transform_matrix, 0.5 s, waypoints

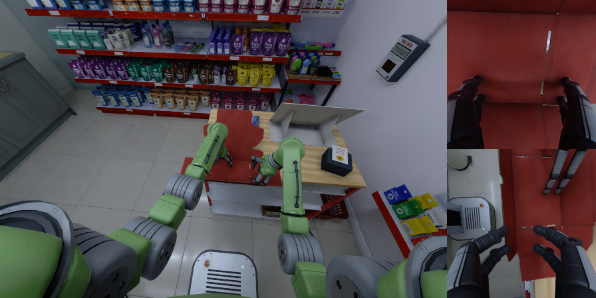R 482 -122 966, 12 31 -94, 99 -6 11, 41, tips 18 -28 147, 18 28 146, -18 28 146, -18 -28 147. L 595 72 875, 1 0 -100, 1 100 0, 126, tips 18 74 147, 18 -74 146, -18 -74 147, -18 74 147. Base. Head 5 52. Camera 105 6 1622, 62 5 -78, 8 -100 0
right matrix: 0.021 0.993 0.119 0.482 0.950 -0.057 0.307 -0.122 0.312 0.107 -0.944 0.966; gripper: 0.041; thumb: 0.018 -0.028 0.147; index: 0.018 0.028 0.146; middle: -0.018 0.028 0.146; ring: -0.018 -0.028 0.147
left matrix: -1.000 0.011 0.007 0.595 0.011 1.000 0.002 0.072 -0.007 0.002 -1.000 0.875; gripper: 0.126; thumb: 0.018 0.074 0.147; index: 0.018 -0.074 0.146; middle: -0.018 -0.074 0.147; ring: -0.018 0.074 0.147
base: 0.000 0.000 0.000
head: 0.079 0.901

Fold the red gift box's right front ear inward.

right matrix: 0.068 0.995 0.071 0.481 0.727 -0.098 0.680 -0.218 0.684 0.005 -0.730 0.908; thumb: 0.018 -0.029 0.146; index: 0.018 0.029 0.146; ring: -0.018 -0.028 0.146
left matrix: -1.000 0.015 -0.002 0.593 0.015 1.000 0.001 0.072 0.002 0.001 -1.000 0.868; gripper: 0.117; thumb: 0.018 0.071 0.147; index: 0.018 -0.072 0.147; ring: -0.018 0.072 0.147
